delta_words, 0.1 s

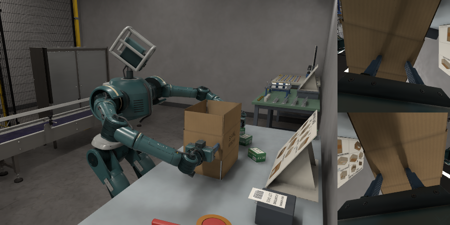R 173 412 1009, 50 0 87, -87 0 50, 63. L 319 415 1261, -50 1 -87, 87 -1 -50, 64. Base. Camera 577, 0 26 97, 100 0 0

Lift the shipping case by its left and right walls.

R left 7 near 11 close 13 L right 6 away 12 tipaway 0 close 14 B500500500
